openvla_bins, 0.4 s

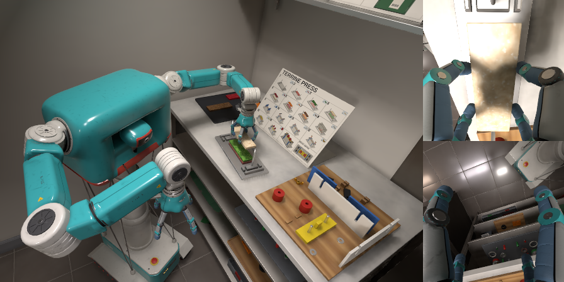R -108 226 750, -6 78 62, 56 -49 67, 126, tips 0 -73 123, 72 0 123, 0 72 123, -72 0 123. L 149 -23 1195, -6 78 62, 40 -55 73, 76, tips 0 45 123, 44 0 123, 0 -44 123, -45 0 123. Base. Camera 831, 6 -78 -62

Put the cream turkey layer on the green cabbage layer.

128 128 128 128 128 128 255 128 128 128 128 128 128 128 128 128 128 128 128 126 153 147 128 128 128 125 128 128 128 128 128 128 128 128 128 128 128 128 128 128 128
